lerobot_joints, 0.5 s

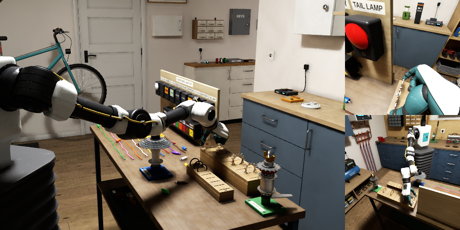R joints 55 28 38 21 -49 37, 680 -525 87, 38 33 -87, 64 -76 -1, 54, tips 15 0 125, 15 94 126, 6 44 74, -10 40 66, -21 39 59. Torso joints 378. Base. Camera -752 -785 581, 93 28 -25, 29 -96 1
{"j1.pos": 55.0, "j2.pos": 27.8, "j3.pos": 37.9, "j4.pos": 21.2, "j5.pos": -48.9, "j6.pos": 36.7, "grip.pos": 57, "thumb_x.pos": 14.5, "thumb_y.pos": -0.3, "thumb_z.pos": 124.5, "index_x.pos": 14.6, "index_y.pos": 94.1, "index_z.pos": 125.5, "middle_x.pos": 6.3, "middle_y.pos": 43.8, "middle_z.pos": 74.2, "ring_x.pos": -9.6, "ring_y.pos": 40.2, "ring_z.pos": 65.8, "little_x.pos": -21.0, "little_y.pos": 39.3, "little_z.pos": 59.3, "t1.pos": 378.5, "forward.pos": 0.0, "left.pos": 0.0, "turn_left.pos": 0.0}

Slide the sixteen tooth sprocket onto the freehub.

{"j1.pos": 55.0, "j2.pos": 27.7, "j3.pos": 37.5, "j4.pos": 21.1, "j5.pos": -48.4, "j6.pos": 36.6, "grip.pos": 50, "thumb_x.pos": 14.6, "thumb_y.pos": 3.4, "thumb_z.pos": 124.6, "index_x.pos": 14.6, "index_y.pos": 90.1, "index_z.pos": 125.6, "middle_x.pos": 6.3, "middle_y.pos": 43.8, "middle_z.pos": 74.3, "ring_x.pos": -9.6, "ring_y.pos": 40.2, "ring_z.pos": 65.9, "little_x.pos": -21.6, "little_y.pos": 39.4, "little_z.pos": 58.8, "t1.pos": 378.5, "forward.pos": 0.1, "left.pos": 0.0, "turn_left.pos": 0.0}
